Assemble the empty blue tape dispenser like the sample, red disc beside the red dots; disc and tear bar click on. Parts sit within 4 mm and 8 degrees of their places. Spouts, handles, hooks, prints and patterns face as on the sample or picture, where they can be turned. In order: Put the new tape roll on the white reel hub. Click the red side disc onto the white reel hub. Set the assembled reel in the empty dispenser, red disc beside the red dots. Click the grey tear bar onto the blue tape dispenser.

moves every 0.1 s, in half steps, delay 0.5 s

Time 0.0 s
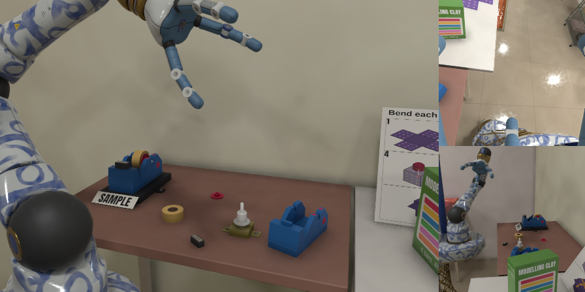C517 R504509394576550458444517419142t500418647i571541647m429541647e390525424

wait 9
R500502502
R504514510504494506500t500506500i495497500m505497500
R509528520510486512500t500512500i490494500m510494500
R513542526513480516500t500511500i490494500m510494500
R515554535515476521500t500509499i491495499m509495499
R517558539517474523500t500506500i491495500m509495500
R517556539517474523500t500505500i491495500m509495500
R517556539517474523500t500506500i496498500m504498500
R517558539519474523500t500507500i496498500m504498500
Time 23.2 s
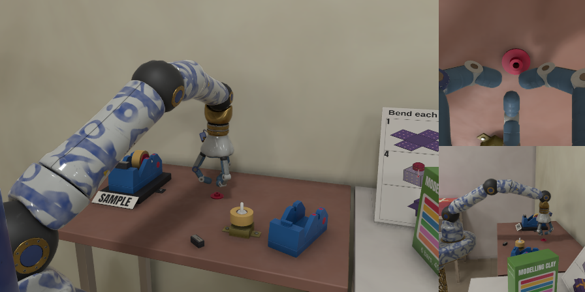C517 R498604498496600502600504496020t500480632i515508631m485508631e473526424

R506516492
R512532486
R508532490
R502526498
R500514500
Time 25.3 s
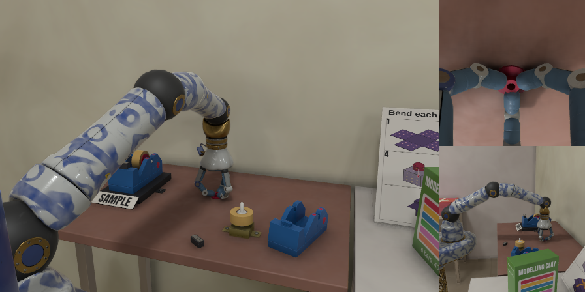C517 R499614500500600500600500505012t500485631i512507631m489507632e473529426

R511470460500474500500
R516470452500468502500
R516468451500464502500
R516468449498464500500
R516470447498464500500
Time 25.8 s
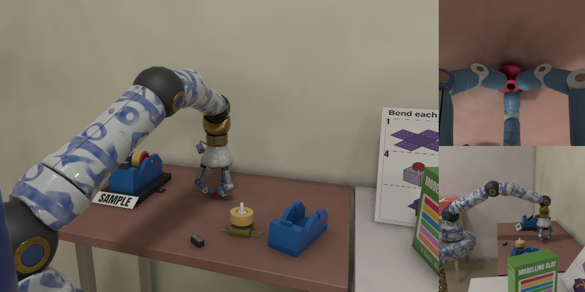C517 R499611498500600500599500510012t500485632i512507632m489507632e473528425

R518472447498464500500
R518470447500464502500
R516470447500464502500
R518472445498466500500
R518474447498466500500e506478454
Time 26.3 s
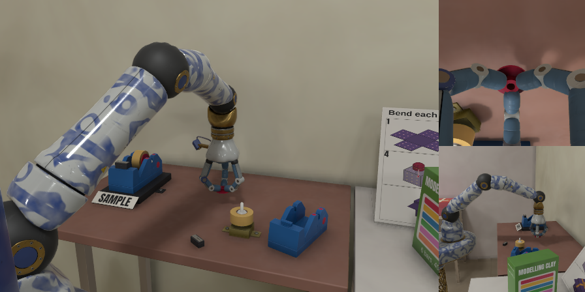C517 R503603485501600500591499541012t500485632i512507632m489507632e476517413

R518474447498464500500
R518476445498464502500
R516478449498466502500i495496497m505496496
R513486458498474500500
R509494470500482500500
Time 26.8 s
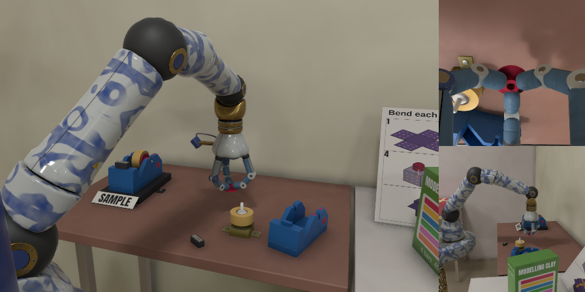C517 R508595469501600500572499570012t500485632i512507632m489507632e477508399

R504498486500490500500
hold
hold
R502506486
R505514470
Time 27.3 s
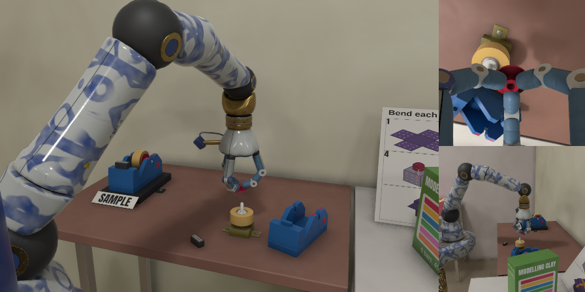C517 R512589456500600500548500588012t500485632i512507632m489506632e476502388

R505520472
R505522482502500500500
R502520492
R500516496
R500516500
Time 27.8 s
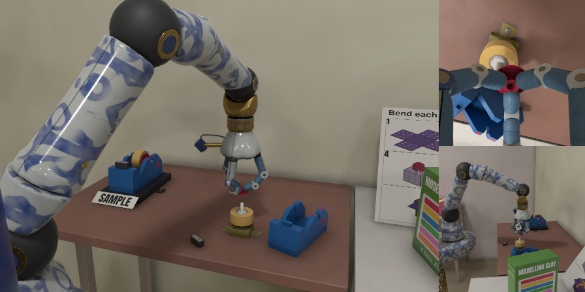C517 R513590453500600500545500589012t500485632i512507632m489506632e476501386

R500514500i495496496m504495496
R500508500
hold
hold
R500510500
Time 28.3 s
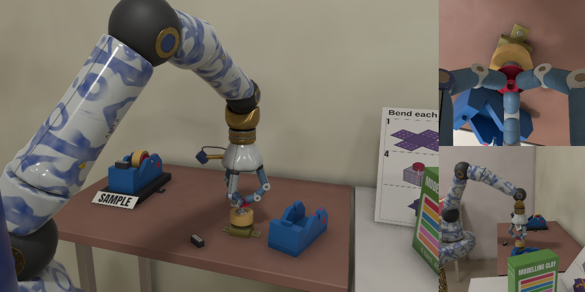C517 R514596449500600501545499589012t500485632i512507632m489506632e476501384

R500522500
R500524500
R498520500e510508500
R498524500e512510500
R500530500i494497497m506498497
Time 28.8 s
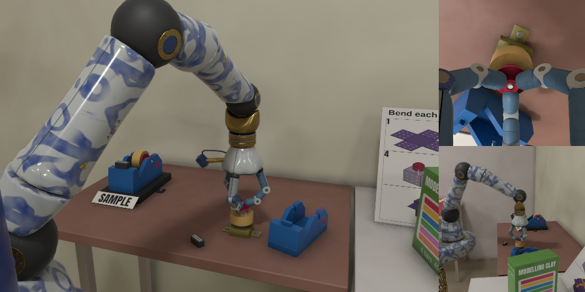C517 R514597449500600501545499589012t500485632i512506631m488506632e477501384

hold
R500526500
R500514500
R500500500
R500492502
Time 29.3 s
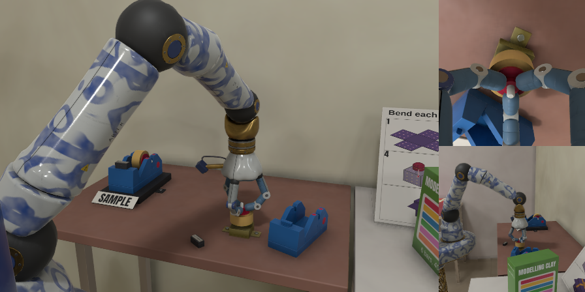C517 R514601449501600501545498589012t500485630i512507630m488506630e479503384

R500488502
R500490500
R500494500
hold
hold
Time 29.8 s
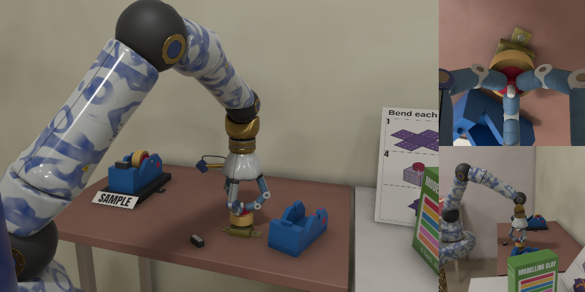C517 R514601449500600501545499589012t500485631i512507631m488507631e478503384

R500504500
R500510500i495497497m504497497
Rt500501499i498499499m502499499
R500502500t500499500i501500500m499500500
Rt500498500i501501500m499501500
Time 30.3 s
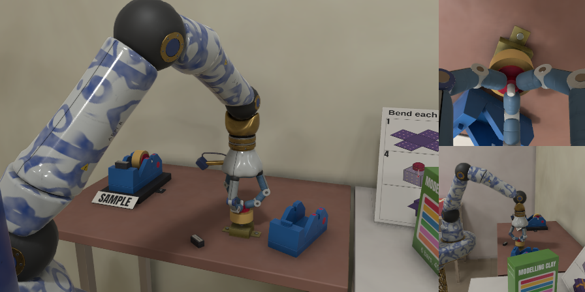C517 R514599450500600501545499589012t500485631i512507631m488507631e478502384

Rt500498500i502501500m498501500
Rt500497500i502501500m498501500
Rt500497500i502501500m498501500
Ri502501500
R500498500t500499500m499501500
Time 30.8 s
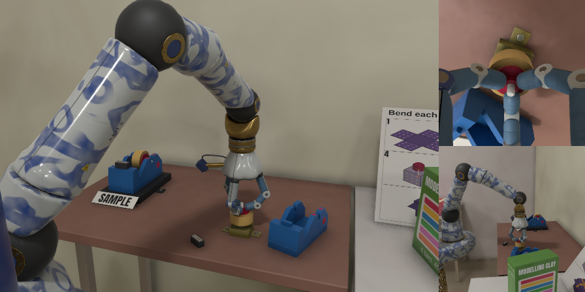C517 R514600449500600501545499589014t500484631i513507632m487507631e478502384

R500490500498498500500
R500480500494496498500i501501500m499501500
R500482500486488498500t500500501i501501501m498501501
R502488502478482497500t500497501i503502501m496502501
R500494504474478495500t500492501i508504501m492505501
R498496504472476495500t500487502i513507502m488507502
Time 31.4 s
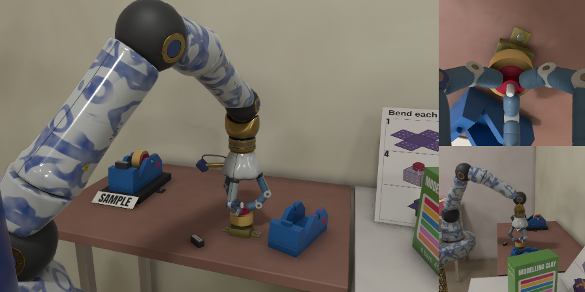C517 R514600450500600501545499589020t500481631i515509632m485508631e478502384

R496496502472476495500t500486506i516509508m485509508
R496498504472476495500t500483513i515509513m484509514
R496498504470476495500t500484512i512507510m485508512
R496498504470476495500i510506507m490506507
R496498504472476495500m495503502e501524538
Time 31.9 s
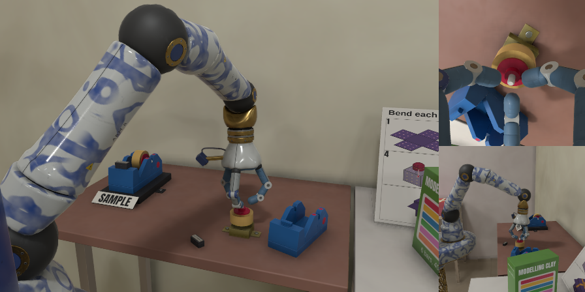C517 R514597449504599486534512593027t500478632i518511633m481511632e478504390

R496498506472476495500t500497500
R496500506470476495500t500499499
R494502506470474495500t500498500
R494502506472474493500t500499500
R496500504472476493500
